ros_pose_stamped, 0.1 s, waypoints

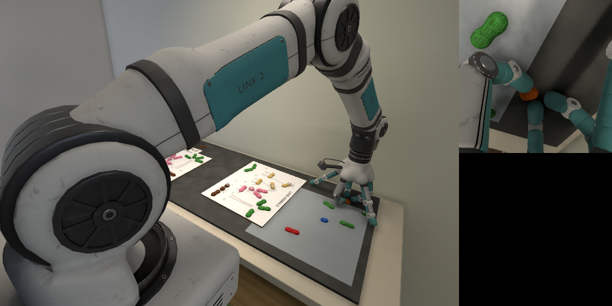R 709 -172 8, 0 0 -100, 90 -45 0, 20, tips 0 -18 133, 112 -36 130, 10 15 133, -11 15 133, -111 -36 131. Base. Camera -16 -209 453, 74 51 -43, 58 -81 3
pose: {position: {x: 0.7092, y: -0.1722, z: 0.0081}, orientation: {x: -0.850, y: -0.527, z: -0.001, w: 0.001}}
gripper: {position: 0.0202}
thumb: {thumb_x: 0.0000, thumb_y: -0.0179, thumb_z: 0.1328}
index: {index_x: 0.1118, index_y: -0.0363, index_z: 0.1302}
middle: {middle_x: 0.0103, middle_y: 0.0145, middle_z: 0.1328}
ring: {ring_x: -0.0111, ring_y: 0.0151, ring_z: 0.1328}
little: {little_x: -0.1108, little_y: -0.0358, little_z: 0.1312}
base: {forward: 0.0000, left: 0.0000, turn_left: 0.000}

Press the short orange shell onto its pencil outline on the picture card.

pose: {position: {x: 0.7092, y: -0.1723, z: 0.0071}, orientation: {x: -0.851, y: -0.525, z: -0.001, w: 0.001}}
gripper: {position: 0.0104}
thumb: {thumb_x: 0.0000, thumb_y: -0.0134, thumb_z: 0.1327}
index: {index_x: 0.1128, index_y: -0.0363, index_z: 0.1292}
middle: {middle_x: 0.0078, middle_y: 0.0109, middle_z: 0.1327}
ring: {ring_x: -0.0079, ring_y: 0.0107, ring_z: 0.1327}
little: {little_x: -0.1128, little_y: -0.0368, little_z: 0.1292}
base: {forward: 0.0000, left: -0.0002, turn_left: 0.000}
